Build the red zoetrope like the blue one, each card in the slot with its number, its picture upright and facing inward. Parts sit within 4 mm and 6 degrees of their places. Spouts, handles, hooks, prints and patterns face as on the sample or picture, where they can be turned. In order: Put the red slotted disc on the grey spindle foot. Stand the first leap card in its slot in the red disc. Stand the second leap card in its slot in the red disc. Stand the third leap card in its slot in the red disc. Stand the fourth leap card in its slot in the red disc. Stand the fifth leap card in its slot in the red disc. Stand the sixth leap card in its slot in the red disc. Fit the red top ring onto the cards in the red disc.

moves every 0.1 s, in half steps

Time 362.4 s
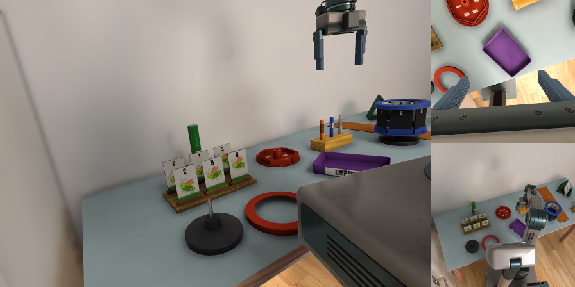C516 R587508415500600499597500524110e585409336

R500500500500500500460
R493500507500496500460
R484502516500490500460
R465506532500478500481
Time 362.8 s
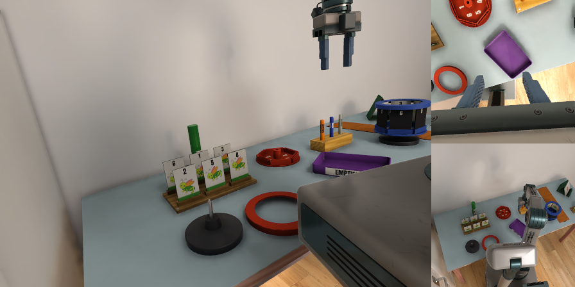C516 R584508418500600499596500529052e584410338

R447512548500466500500
R436524559500460500500
R430536564500458500500
R432548561500458500500
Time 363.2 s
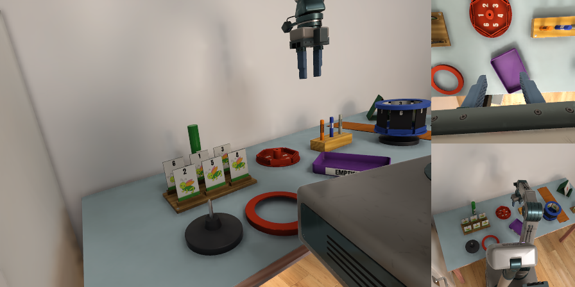C516 R572513428500600499585500552052e581414350

R436558557502460500500
R441568552502462500500
R449576548500466500500
R454584543500472500500
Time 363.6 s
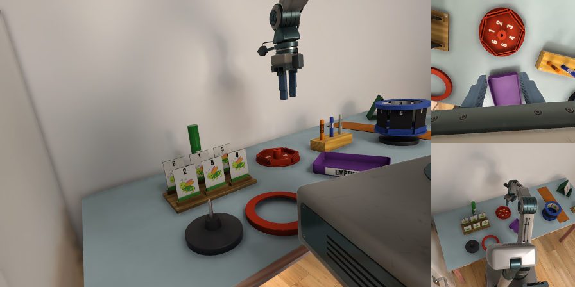C516 R558529441501600498565501576052e577424366

R460588536502476502500
R467592530502478502500
R474596525500482500500
R482598518500488500500
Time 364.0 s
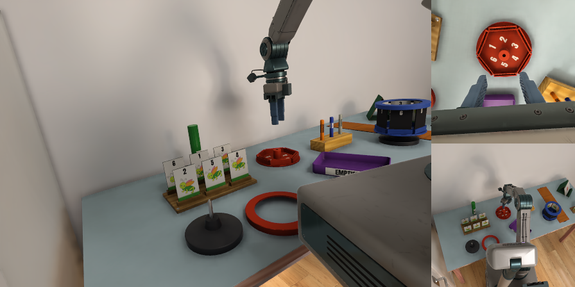C516 R552547446501600499554501584052e573436379

R487592513502492500500
R493574507
R496552502
R500528500
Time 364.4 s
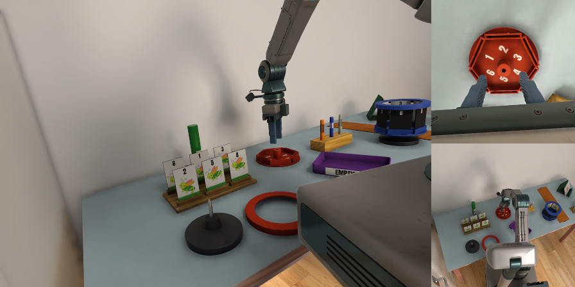C516 R550563448501600499551500586052e570445386

R502510500
hold
hold
R500502500
R500512500
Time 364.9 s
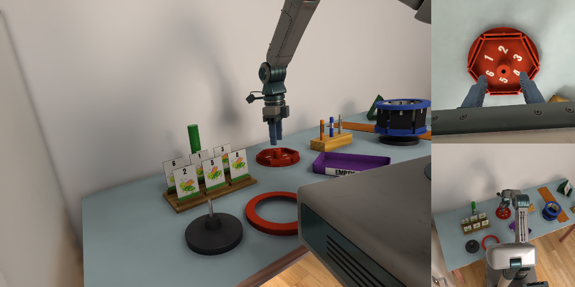C516 R550565448501600500551500586052e570446387

R502528502498498500500
R502542502
R502548500
R500540500
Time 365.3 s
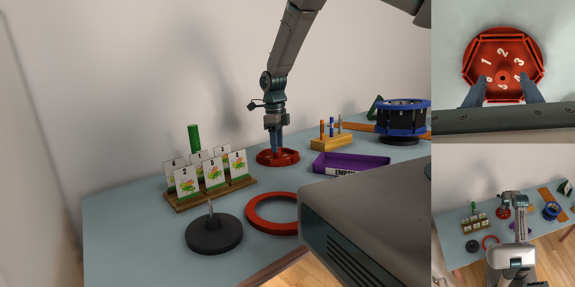C516 R550573448501600498550501586052e570451390

R500528500
R500516500
hold
hold
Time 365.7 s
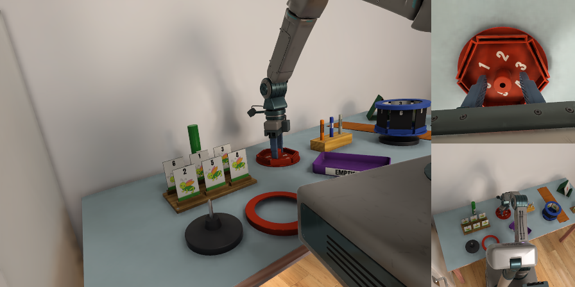C516 R550577448501600499550501586052e569453391

hold
R500498500500500500460
R500498500500500500460
R500500500500500500469
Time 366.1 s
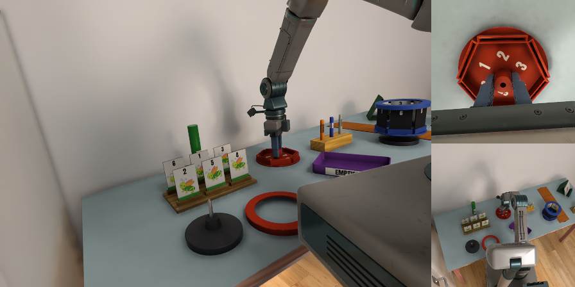C516 R550577448501600499550501586027e569453391

hold
R500492500
R500478500
R497454492502502500500
R496430478500504500500
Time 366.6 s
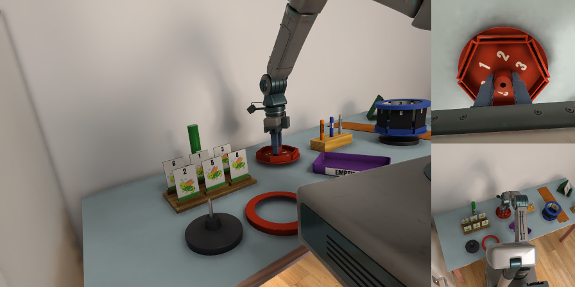C516 R550572448501600499551501586027e570450389

R492418459500508500500
R488422439500510500500
R482432423500512500500
R479442414500516500500
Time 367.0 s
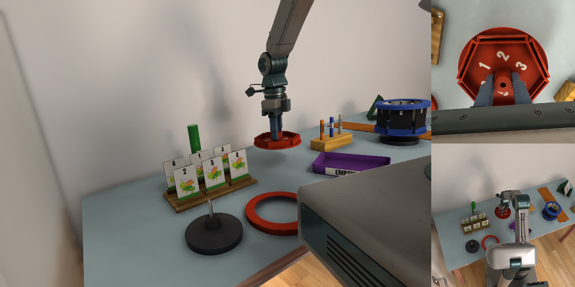C516 R548556436501600499557500582027e569435377

R480452408500518500500
R480460404498516500500
R478466402498516500500
R477472400500518500500
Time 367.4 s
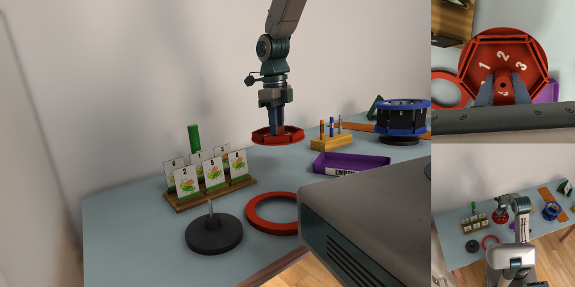C516 R543548416500600499567500574027e568423362

R477478398500518500500
R477482398498518500500
R477486400498518500500
R477490398500518500500
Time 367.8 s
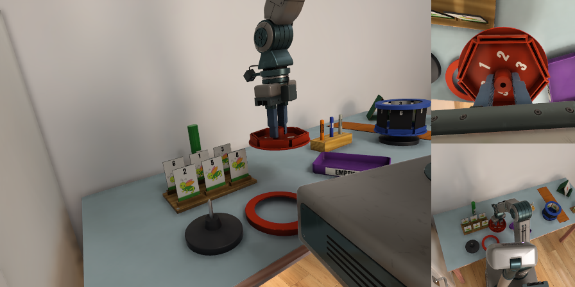C516 R539544394501600499576500564027e566415347

R477496398500518500500
R477502398500518500500
R480514406498516500500
R481530416498514500500
